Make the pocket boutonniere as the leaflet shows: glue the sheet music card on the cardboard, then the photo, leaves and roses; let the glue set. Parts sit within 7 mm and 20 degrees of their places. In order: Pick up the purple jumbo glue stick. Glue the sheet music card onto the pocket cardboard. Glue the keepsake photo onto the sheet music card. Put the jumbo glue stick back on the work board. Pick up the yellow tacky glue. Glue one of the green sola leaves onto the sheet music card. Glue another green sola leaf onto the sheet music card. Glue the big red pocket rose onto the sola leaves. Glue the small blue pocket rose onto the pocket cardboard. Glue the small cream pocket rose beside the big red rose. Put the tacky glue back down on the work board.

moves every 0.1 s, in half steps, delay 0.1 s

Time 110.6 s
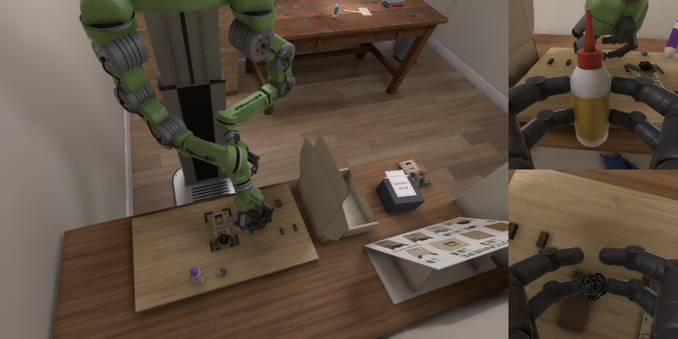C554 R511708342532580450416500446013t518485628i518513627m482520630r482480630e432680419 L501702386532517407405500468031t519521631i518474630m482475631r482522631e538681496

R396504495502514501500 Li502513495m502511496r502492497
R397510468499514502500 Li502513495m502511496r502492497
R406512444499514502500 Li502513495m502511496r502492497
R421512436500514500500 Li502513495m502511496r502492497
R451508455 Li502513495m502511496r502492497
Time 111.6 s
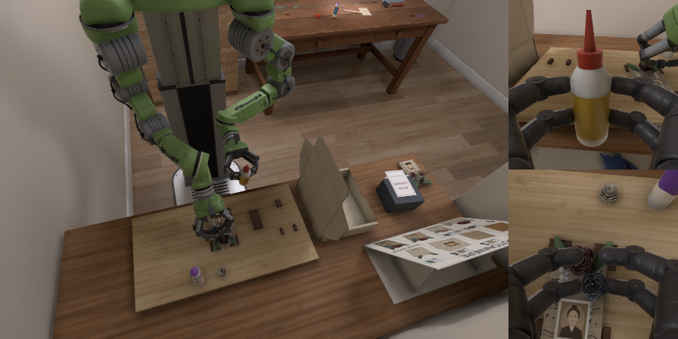C554 R480710334524580445408500460013t518485628i518513627m482520630r482480630e418684424 L501702386532517407405500468031t519521631i518474630m482475631r482522631e538682496

R497502500 Li502513495m502511496r502492497
R497516500 Li502513495m502511496r502492497
R497530500 Li502513495m502511496r502492497
R497530500 Li502513495m502511496r502492497
R499520502 Li502513495m502511496r502492497
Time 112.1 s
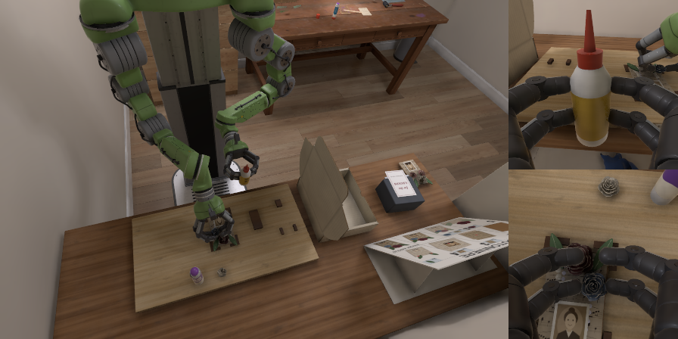C554 R479714334523580445408500461013t518485628i518513627m482520630r482480630e417685425 L501702386532517407405500468031t519521631i518474630m482475631r482522631e538682496

Li502513495m502511496r502492497
R499502502 Li502513495m502511496r502492497
Li502513495m502511496r502492497
Li502513495m502511496r502492497
Li502513495m502511496r502492497
Rt500497500i500503501m500496498r500504498 Li502513495m502511496r502492497
Rt500493502i500508503m500501500r500498500 Li502513495m502511496r502492497
Rt500491502i500512504m500505501r500495501 Li502513495m502511496r502492497
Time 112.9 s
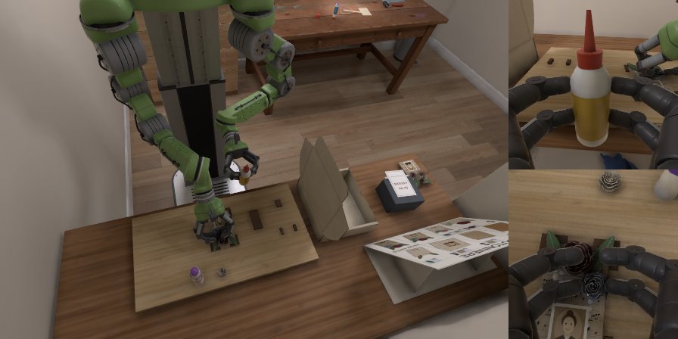C554 R479716334523580445408500460015t518483629i518514627m482520630r482480630e417686425 L501702386532517407405500468031t519521631i518474630m482475631r482522631e538682496

Rt500493502m500506501r500494501 Li502513495m502511496r502492497
Ri500506501 Li502513495m502511496r502492497
Rm500502500r500498500 Li502513495m502511496r502492497
Li502513495m502511496r502492497
R499494502 Li502513495m502511496r502492497
R498474499502502501500 Li502513495m502511496r502492497
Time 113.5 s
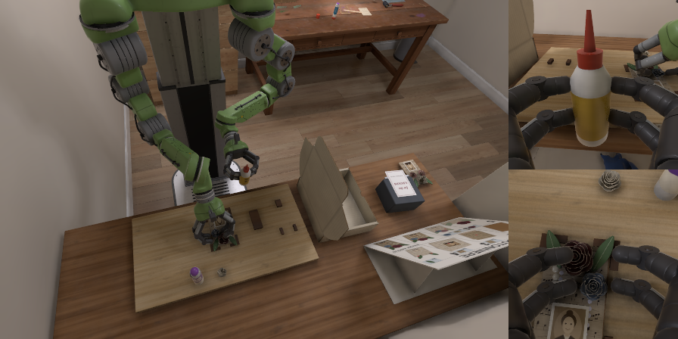C554 R479716334524580445408500460035t518475631i518525631m482526631r482475630e417686425 L501702386532517407405500468031t519521631i518474630m482475631r482522631e538682496

R501454493504510501500 Li502513495m502511496r502492497
R510456475510536500500 Li502513495m502511496r502492497
R518472455514562501500 Li502513495m502511496r502492497
R524482445513578503500 Li502513495m502511496r502492497
R524486442509582505500 Li502513495m502511496r502492497
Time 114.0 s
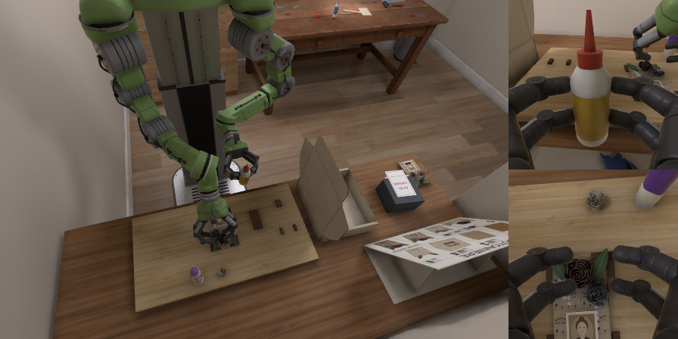C554 R481709329510584447401501483035t518475631i518526631m482525630r482475630e426680417 L501702386532517407405500468031t519521631i518474630m482475631r482522631e538682496

R523488444501582506500 Li502513495m502511496r502492497
R521488445493580505500 Li502513495m502511496r502492497
R520490450488574506500 Li502513495m502511496r502492497
R518490453484568507500 Li502513495m502511496r502492497
R512492466485550506500e564428446 Li502513495m502511496r502492497
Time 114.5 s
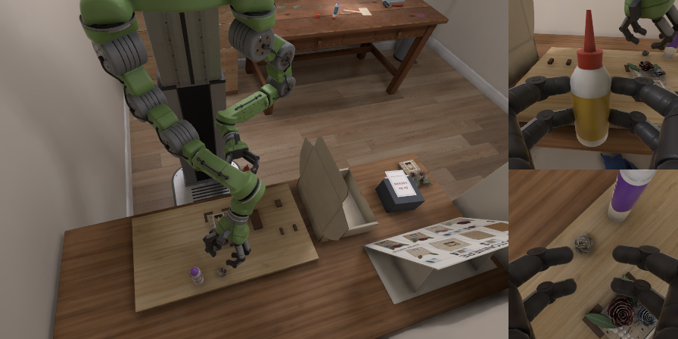C554 R486706314470583454415498552035t518475631i518526631m482525630r482475630e449664396 L501702386532517407405500467031t519521631i518474630m482475631r482522631e538682495

R505494484e533458472 Li502513495m502511496r502492497
R498498499497504500500 Li502513495m502511496r502492497
Li502513495m502511496r502492497
Li502513495m502511496r502492497
R491510492t500497500i500502500m500503500r500497500 Li502513495m502511496r502492497
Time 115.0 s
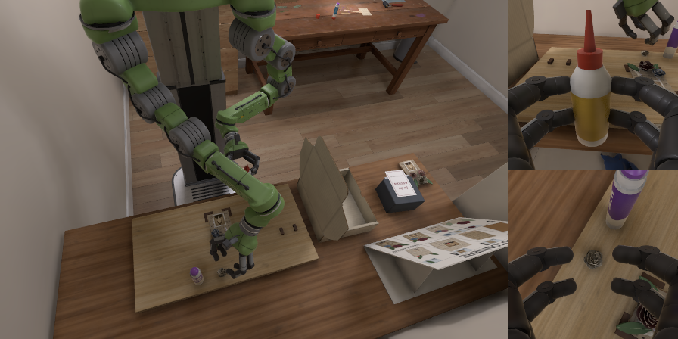C554 R487705310457579457428499570035t518475631i518526631m482525630r482475630e458654390 L501702386532517407405500468031t519521631i518474630m482475631r482522631e538681495

R476530478 Li502513495m502511496r502492497
R467542471i500502500m500502500r500498500 Li502513495m502511496r502492497
R469544472500500497500 Li502513495m502511496r502492497
R477538481 Li502513495m502511496r502492497
R489530494 Li502513495m502511496r502492497
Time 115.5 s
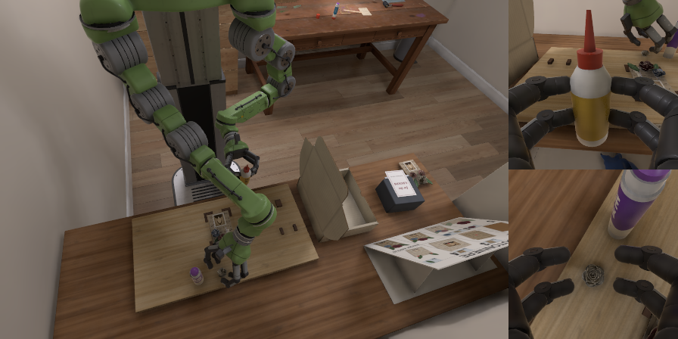C554 R482712304457579457428499570040t518472631i518528631m482528631r482472630e455657387 L501702386532518407405500468031t519521631i518474630m482475631r482522631e538681495

R496520502 Li502513495m502511496r502492497
R499508502 Li502513495m502511496r502492497
Li502513495m502511496r502492497
Li502513495m502511496r502492497
Li502513495m502511496r502492497
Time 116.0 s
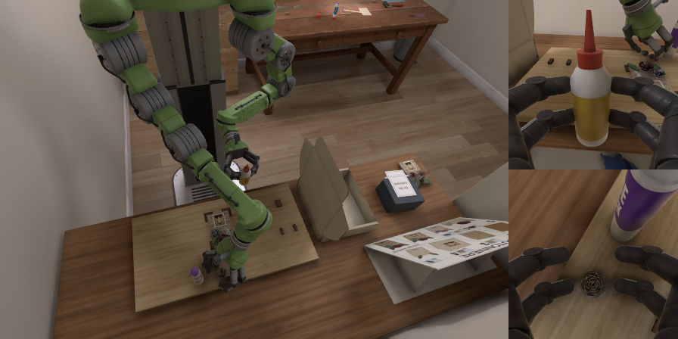C554 R481717303458580457428500570040t518472631i518528631m482528630r482472630e455658387 L501702386532517407405500468031t519521631i518474630m482475631r482522631e538681495

Rt500507500i500494500m500495500r500505500 Li502513495m502511496r502492497
Rt500512500i500489500m500489500r500511500 Li502513495m502511496r502492498
Rt500504500i500497500m500497500r500503500 Li502513495m502511496r502492498
Rt500501499i500497499m500497499r500503499 Li502513495m502511496r502492497
Rt500502498i500495497m500495498r500505498 Li502513495m502511496r502492497
Rt500505497i500493496m500493497r500507497 Li502513495m502511496r502492497
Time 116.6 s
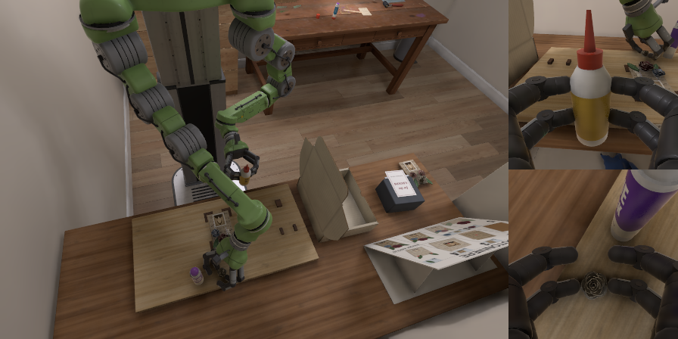C554 R481717303458580457428500570026t518479630i518521630m482522630r482478630e455658387 L501702386532517407405500468031t519521631i518474630m482475631r482522631e538681495

Rt500505498i500493497m500493497r500507497 Li502513495m502511496r502492497
Rt500504499i500495499m500493498r500507498 Li502513495m502511496r502492497
Rt500502500m500493498r500507498 Li502513495m502511496r502492497
Ri500499500 Li502513495m502511496r502492497
Li502513495m502511496r502492497
Li502513495m502511496r502492497
Li502513495m502511496r502492497
Li502513495m502511496r502492497
Li502513495m502511496r502492497
Li502513495m502511496r502492497
Li502513495m502511496r502492497
Li502513495m502511496r502492497
Li502513495m502511496r502492497
Li502513495m502511496r502492497
Li502513495m502511496r502492497
Li502513495m502511496r502492497
Li502513495m502511496r502492497
Li502513495m502511496r502492497
Li502513495m502511496r502492497
Li502513495m502511496r502492497
Li502513495m502511496r502492497
Li502513495m502511496r502492497
Li502513495m502511496r502492497
Li502513495m502511496r502492497
Li502513495m502511496r502492497
Li502513495m502511496r502492497
Li502513495m502512496r502492497
Li502513495m502512496r502492497
Li502513495m502512496r503492497
Li502513495m502511495r503492496
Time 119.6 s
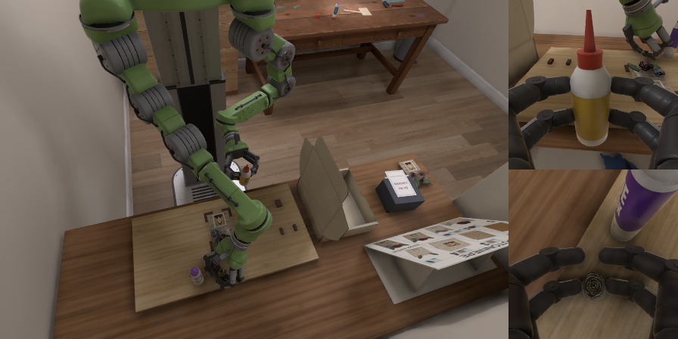C554 R481717303458580457428500570011t518485628i518513627m482519630r482481630e455658387 L501702386532517407405500468031t519521631i518474630m482475631r482522631e538681495

Li502513495m502511495r503492496
Li502513495m502512495r503492496
Li502513495m502511496r503492497
Li502513495m502511496r503492497
Li502513495m502511496r503492497
Li502513495m502511496r503492497
Li502513495m502511496r503492497
Li502513495m502511496r503492497
Li502513495m502511496r503492497
Li502513495m502511496r503492497
Li502513495m502511496r503492497
Li502513495m502511496r503492497
Li502513495m502511496r503492497
Li502513495m502511496r503492497
Li502513495m503511495r503492497
Li502513495m503511495r503492497
Li502513495m503511496r503492497
R499498502500502500500 Li502513495m503511496r503492497
Li502513495m503511496r503492497
Li502513495m503511496r503492497
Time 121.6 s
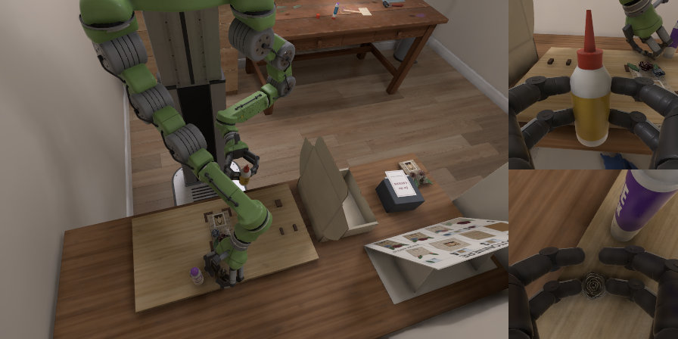C554 R481717303458580457428500570011t518485628i518513627m482519630r482481630e455658386 L501702386532517407405500468031t519521631i518474630m482475631r482522631e538681495

R503488505500498500500 Li502513495m503511496r503492497
R516468508500494500500 Li502513495m503511496r503492497
R545456518500490500500 Li502513495m503511495r503492497
R576458531501482498500 Li502513495m503511495r503492497
R584470555501476498500 Li502513495m503511496r503492497
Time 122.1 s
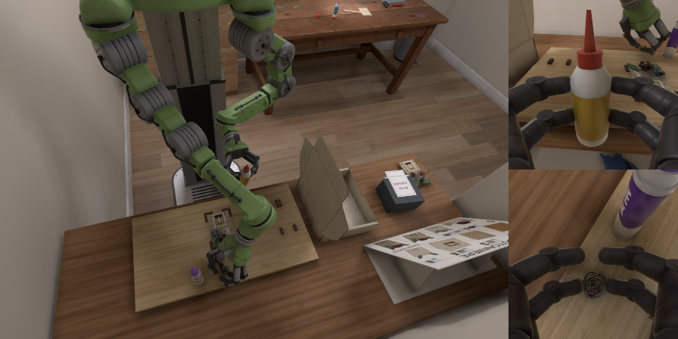C554 R486712305459580455426500567011t518485628i518513627m482519630r482481630e457656387 L501702386532517407405500468031t519521631i518474630m482475631r482522631e538681495

R570480582501474498500 Li502513495m503511496r503492497
R530494599500474500500 Li502513495m503511496r503492497
R485500604500474500500 Li502513495m503511496r503492497
R442510597499474502500 Li502513495m503511496r503492497
R415512583499476502500 Li502513495m503511495r503492497
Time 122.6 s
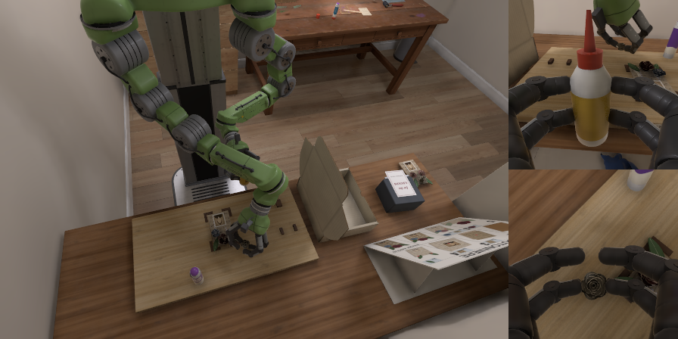C554 R499708325471580448413500549011t518485628i518513627m482519630r482481630e454665403 L501702386532517407405500468031t519521631i518474630m482475631r482522631e538681495

R421512557500482503500 Li502513495m503512495r503492497
R455506527500492503500 Li502513495m503511496r503492497
Li502513495m503511496r503492497
Li502513495m503511496r503492497
Li502513495m503511495r503492497
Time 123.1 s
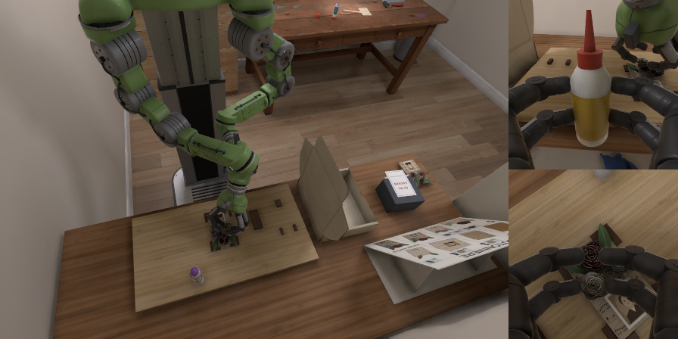C554 R485710337478579443407501536011t518485628i518513627m482519630r482481630e438675416 L501702386532517407405500468031t519521631i518474630m482475631r482522631e538681496

Li502513495m503511495r503492497
Li502513495m503511496r503492497
R495498503 L496498502i503513495m503511496r503492497
Li503513495m503511496r503492497
Li503513495m503511496r503492497
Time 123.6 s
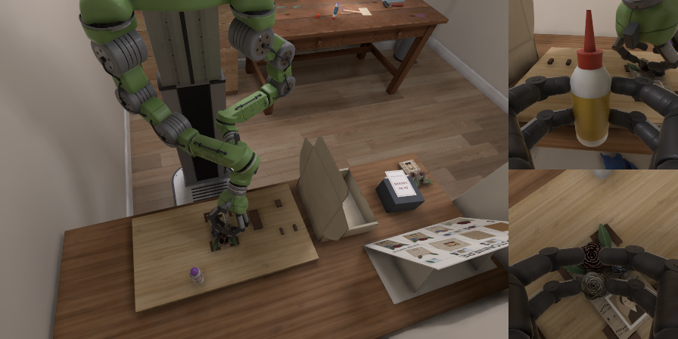C554 R485710337477579444407500537011t518485628i518513627m482519630r482481630e438675416 L501702386532517407405500468031t519521631i518474630m482475631r482522631e538681495

Li503513495m503512495r503492497
Li503513495m503512495r503492497
R497502500 Li503513495m503511496r503492497
R497516500 Li503513495m503511496r503492497
R497530503 Li503513495m503511496r503492497
R497530503 Li503513495m503512495r503492497
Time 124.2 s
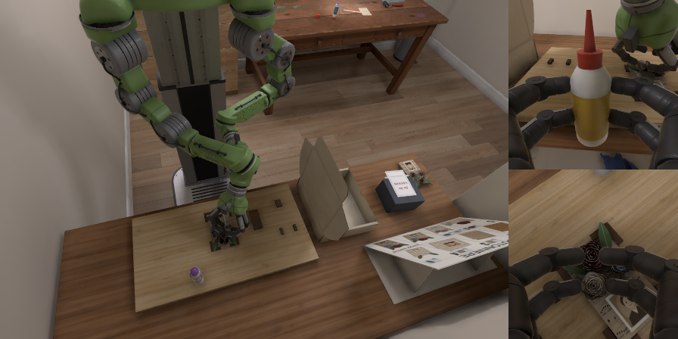C554 R485712337477580444407500537011t518485628i518513627m482519630r482481630e438676416 L501702386532517407405500468031t519521631i518474630m482475631r482522631e538681496

R499518502 Li503513495m503512495r503492497
R497508500 Li503513495m503511496r503492497
Li503513495m503511496r503492497
Li503513495m503511496r503492497
Li503513495m503512495r503492497
Li503513495m503512495r503492497
Li503513495m503511496r503492497
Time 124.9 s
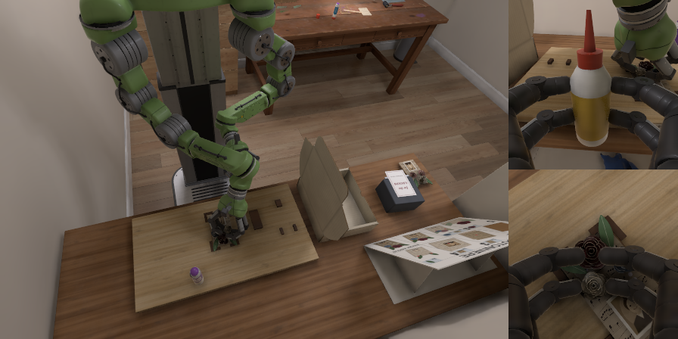C554 R485716337477580444407500537011t518485628i518513627m482519630r482481630e437677416 L501702386532517407405500468031t519521631i518474630m482475631r482522631e538681496

R499498502 Li503513495m503511496r503492497
Li503513495m503511496r503492497
Li503513495m503512495r503492497
R499500502 Li503513495m503512495r503492497
Li503513495m503511496r503492497
R499498502 Li503513495m503511496r503492497
Rt500499501i500501501m500495498r500505498 Li503513495m503511496r503492497
Rt500495501i500506502m500499499r500501499 Li503513495m503512495r503492497
Rt500491502i500511503m500504501r500496501 Li503513495m503512495r503492497
Rt500491502i500511503m500506501r500494501 Li503513495m503511496r503492497
Rt500494501m500506501r500494501 Li503513495m503511496r503492497
Rm500503500 Li503513495m503511496r503492497
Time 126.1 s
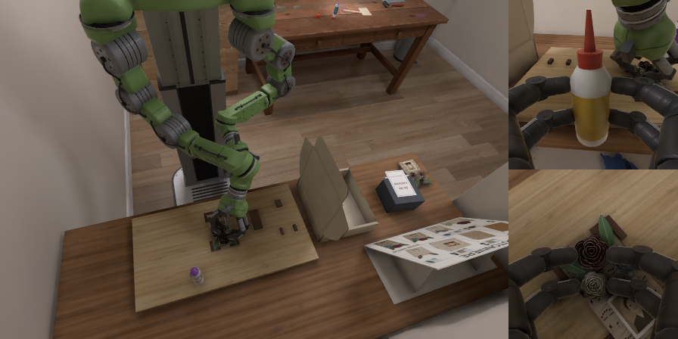C554 R486716337477580444407500537028t518477630i518522630m482523630r482478630e437677416 L501702386532517407405500468031t519521631i518474630m482475631r482522631e538681496

Rm500501500r500499500 Li503513495m503512495r503492497
Ri500501500 Li503513495m503512495r503492497
Li503513495m503511496r503492497
Li503513495m503511496r503492497
R499486502 Li503513495m503511496r503492498
R497464500 Li503513495m503512495r503492497
R492436494501496498500 Li503513495m503512495r503492497
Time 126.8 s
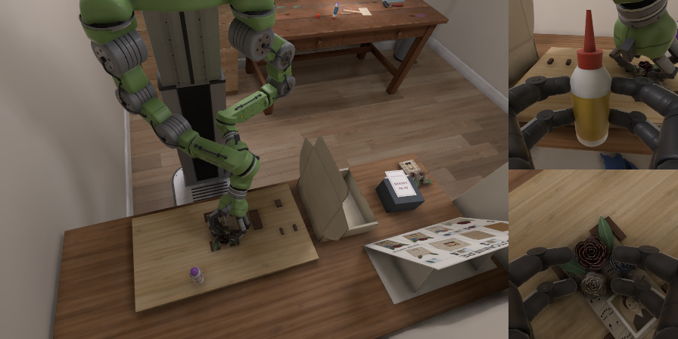C554 R486714337477579444407500537035t518475630i518525631m482526631r482475631e437677416 L501702386532517407405500468031t519521631i518474630m482475631r482522631e538681496

R483416486503488500500 Li503513495m503511496r503492497
R475402477503482500500 L478498490500504500500i503513495m503511496r503492497
R470396470503480500500 L441496468500510500500i503513495m503511496r503492497
R468394466503478500500 L413494452500516500500i503513495m503512495r503492497
R468394466503478500500 L403492445500518500500i503513495m503512495r503492497
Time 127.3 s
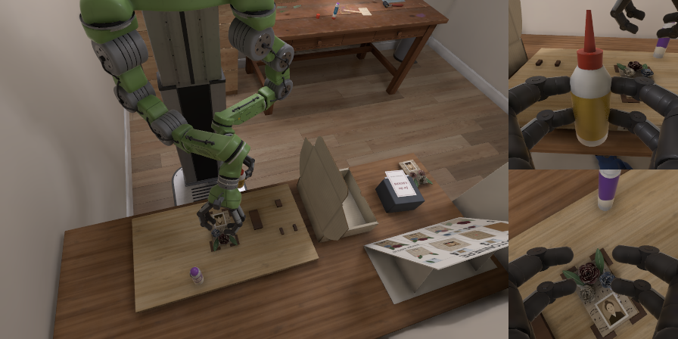C554 R481691332485581443403500524035t518475630i518525631m482526631r482475631e436671414 L494702382528517405404500472031t519521631i518474630m482475631r482522631e535683493

R468396469503478500500 L403492445499518502500i503513495m503512495r503492497
R470396470500478500500 L403494445499518502500i503513495m503511495r503492497
R471394472500478500500 L404494447497518500500i503513495m503511495r503492497
R470394470500478500500 L405494446497518500500i503513495m503511496r503492497
R471394469500476500500 L405494446497518500500i503513495m503511496r503492497
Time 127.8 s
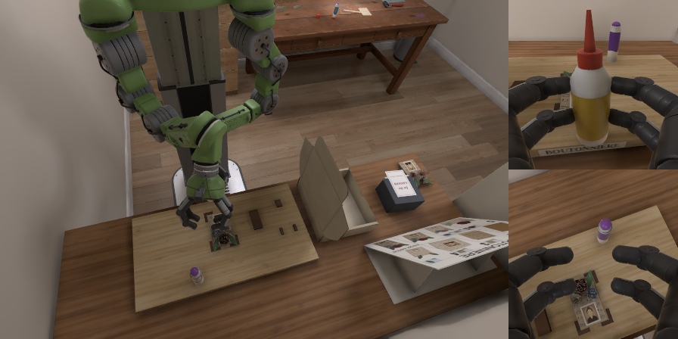C554 R474664323497582442400500504035t518475630i518525631m482526631r482475631e434659407 L469701367514515402401499486031t519521631i518474630m482475631r482522631e521692479

R471396469498476499500 L405494446496518499500i503513495m503511496r503492497
R470396470498478499500e496444458 L405494446494518501500i503513495m503511495r503492497
R470396470497478500500e497446453 L405494446494518501500i503513495m503511495r503492497
R478416477496482499500e496454463 L405494446494518501500i503513495m503511496r503492497
R488456490e497476482 L405494446493518499500i503513495m503511496r503492497e466500469
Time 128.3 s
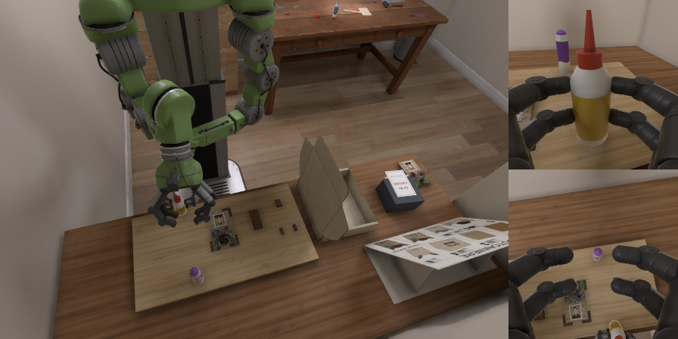C554 R467638315510581442401500484035t518475630i518525631m482526631r482475631e433644397 L444699352500511401400499500031t519521631i518474630m482475631r482522631e505696466

R497490500e499496494 L408496448493518499500i503513495m503511496r503492497e441498449
Re503500497 L409498447493516499500i503513495m503511496r503492497
L428510459493512499500i503513495m503511495r503492497
R500498503 L459532477497508500500i503513495m503511495r503492497
L485544493i503513495m503511496r503492497
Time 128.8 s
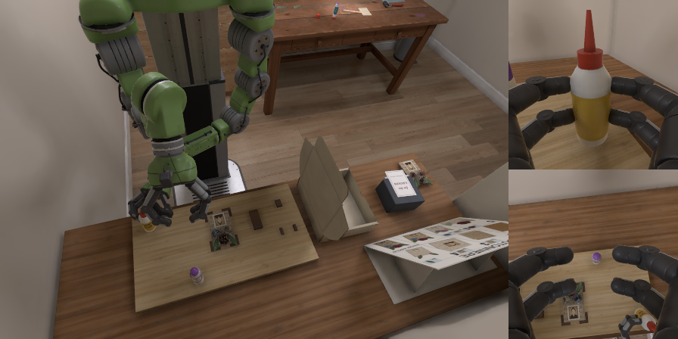C554 R466635314511580442402500482035t518475630i518525631m482526631r482475631e433641395 L423700340488504401401500512031t519521631i518474630m482475631r482522631e489695453

L499536502500502500500i503513495m503511496r503492497
L502522504i503513495m503511496r503492497
L500508503500502500500i503513495m503511496r503492497
Li503513495m503511496r503492497
Li503513495m503511496r503492497
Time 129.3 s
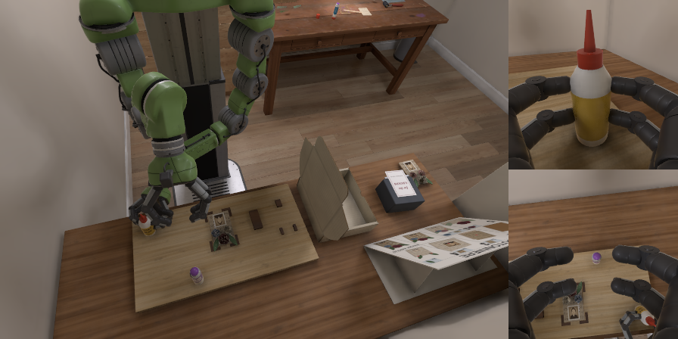C554 R466635314511580441402500482035t518475630i518525631m482526631r482475631e433642395 L422707339486504401401500514031t519521631i518474630m482475631r482522631e488696452

Li503513495m503511496r503492497
Li503513495m503511496r503492497
Li503513495m503511496r503492497
R502498504 Li503513495m503511496r503492497
Li503513495m503511496r503492497
R502498504 Li503513495m503511496r503492497
Li503513495m503511496r503492497
Li503513495m503511496r503492497
Lt500492496i502510497m502509497r502494498
Lt500497499i501504499m501503499r501498499
Lt500501500i500499500m500499500r500501500
Lt500501500m500499500r500501500
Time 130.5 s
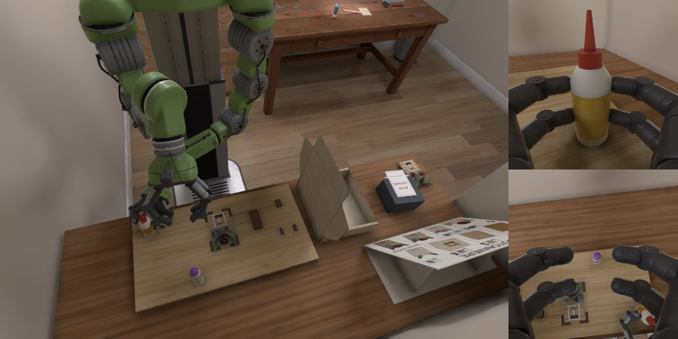C554 R467635314511580442402500482035t518475630i518525631m482526631r482475631e433642395 L422707339486505401401500514032t519522632i518473630m482475631r482523631e488696452

Lt500502500i500498500m500498500r500502500
Lt500502500i500498500m500498500r500502500
Lt500507500i500495502m500495500r500507500
Lt500510503i500490509m500490506r500512505
Lt500509503i500493507m500492505r500510505
Li500497502
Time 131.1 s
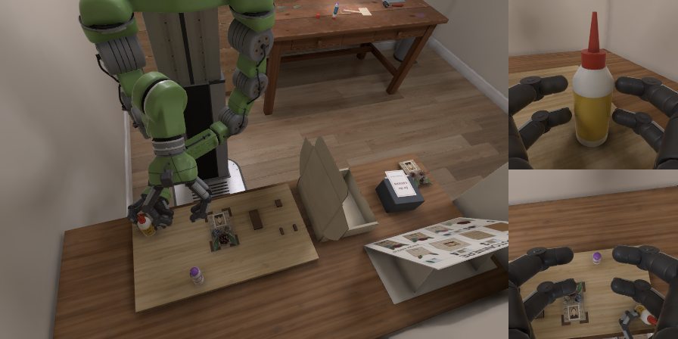C554 R467635314511580442402500482035t518475630i518525631m482526631r482475631e433642395 L422707339486505401401500514047t519529633i518467634m482469632r482530632e488696452

L502498507
L504496524t500501500
L507490545
L510476560t500502501
L514460565t500501501
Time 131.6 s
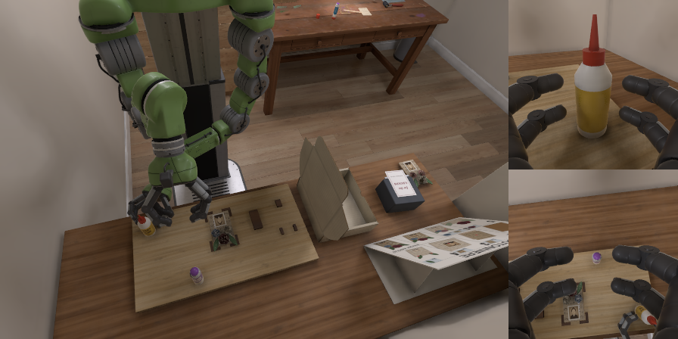C554 R467635314511580442402500482035t518475630i518525631m482526631r482475631e433642395 L422706343486505401401500514055t519535635i518464636m482464636r482536636e490696454

L537452556510498500500
L562450540521496499500
L582452523532496498500
L595456510538496497500
L600460504540496499500
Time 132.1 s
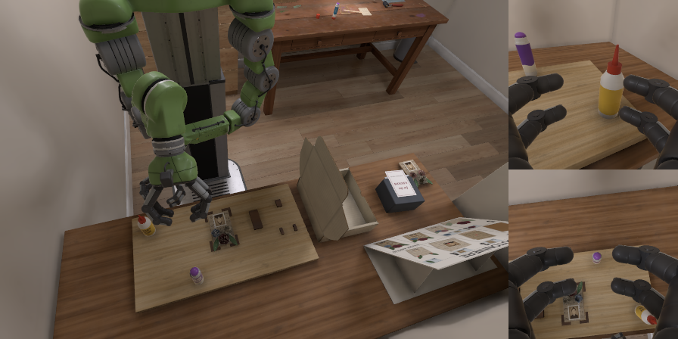C554 R467635314511580442402500482035t518475630i518525631m482526631r482475631e433642395 L434696355487518402401499513056t519536636i518464636m482464636r482536636e502694464

L600460504540496499500e512480517
L597460504539494496500e496484502
Re500502500 L597460504539494496500e485478490
L598462503541494497500
L600462501542492496500
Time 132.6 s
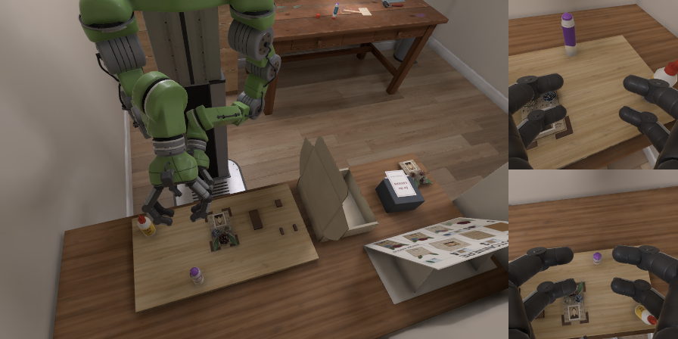C554 R467635314511580441402500482035t518475630i518525631m482526631r482475631e433642395 L460687357491551414400497509056t519536636i518464636m482464636r482536636e505689467

L600462501541492494500
L600462501541492494500
L601462502541490494500
L594464502538490495500
L560476502527494496500
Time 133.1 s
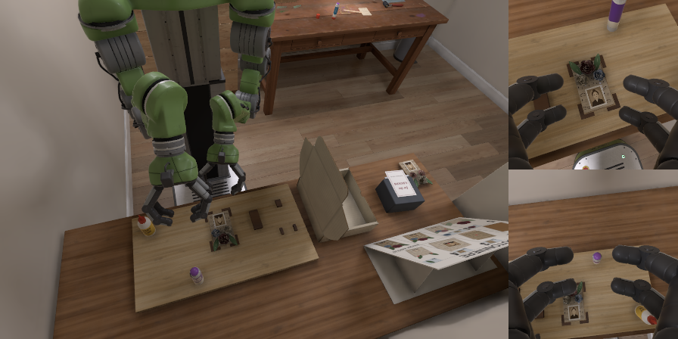C554 R467635314511580441402500482035t518475630i518525631m482526631r482475631e433642395 L485678357497577437400498503056t519536636i518464636m482464636r482536636e500678455

L524488502
hold
hold
Rt500497500i500503500m500503500r500497500 Lt500502503i500498504m500497504r500503504
Rt500492502i500508502m500508502r500492502 Lt500507509i500493510m500493510r500508510
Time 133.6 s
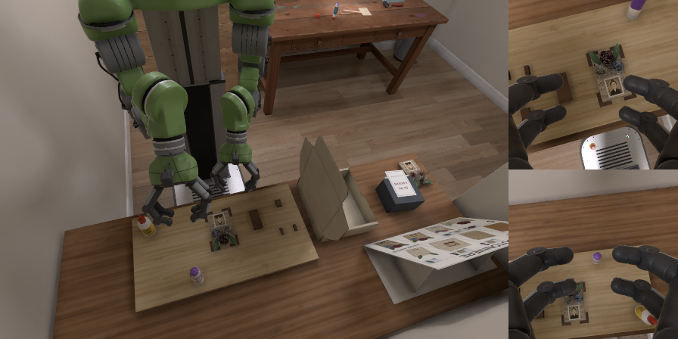C554 R467635314511580441402500482035t518475630i518525631m482526631r482475631e433642395 L493675358500584446400500501056t519536636i518464636m482464636r482536636e500672450

Rt500489507i500513510m500513510r500487510 Lt500513510i500489509m500489509r500512509
Rt500485514i500516515m500516515r500484515 Lt500516507i500484506m500485506r500515506
Rt500483513i500518512m500518512r500482512 Lt500518502i500483502m500483502r500516502
Rt500482508i500517506m500517506r500483506 Lt500518501i500482501m500481501r500518501
Rt500483503i500517502m500517502r500483502 Lt500518500i500482500m500482500r500518500
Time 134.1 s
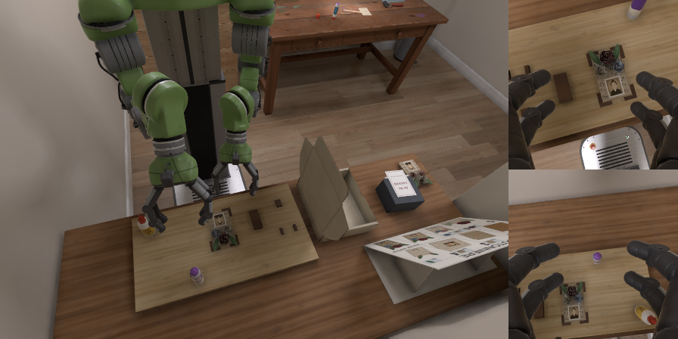C554 R467635314511580442402500482072t518457644i518545645m482545644r482455645e433642395 L493675358500584446400500500093t519555647i518446646m482446647r482554647e500672450

Rt500483501i500517501m500517501r500482501 Lt500510501i500486500m500486500r500514500
Rt500485500i500518500m500518500r500482500 Lt500507500
Rt500487500i500513500m500513500r500487500 Lt500504499
Lt500502499
Rt500495499i500502500
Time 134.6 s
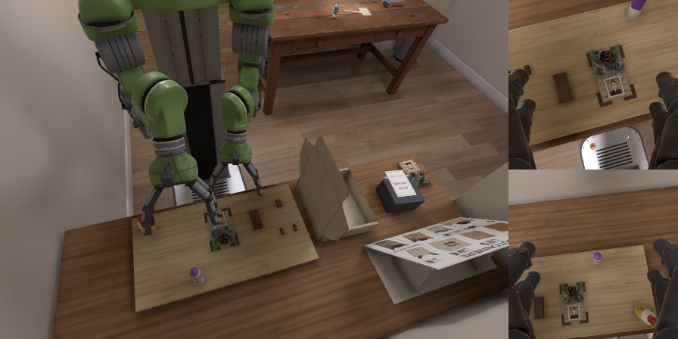C554 R467635314511580442402500482126t519430647i518572647m482572646r482428647e433642395 L493675358500584446400500500126t519573647i518426646m482426647r482574647e500672450

hold
Rt500499500
hold
hold
hold
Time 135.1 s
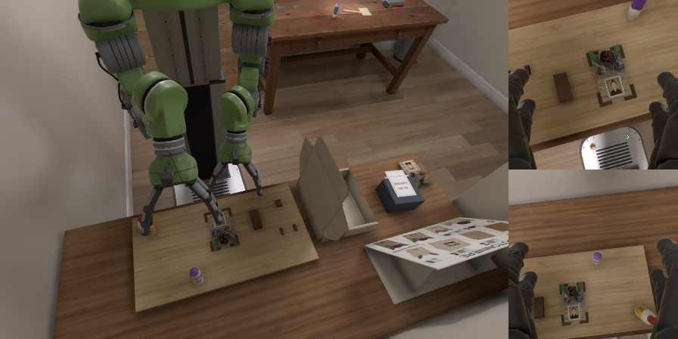C554 R467635314511580441402500482126t519425647i518574647m482574647r482426647e433642395 L493675358500584446400500500126t519574647i518426647m482426647r482574647e500672450

hold
hold
hold
hold
hold
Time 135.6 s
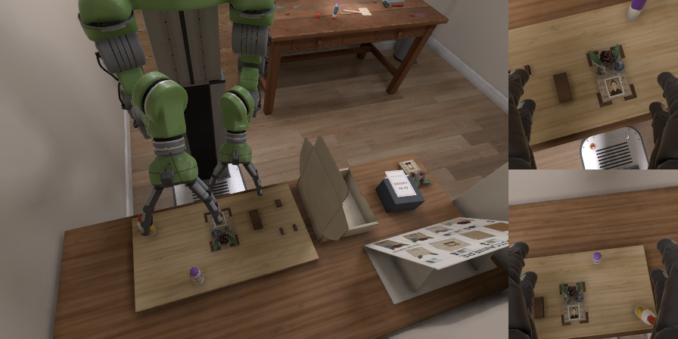C554 R467635314511580441402500482126t519426647i518574647m482574647r482426647e433642395 L493675358500584446400500500126t519574647i518426647m482426647r482574647e500672450

hold
hold
hold
hold
hold
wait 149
done
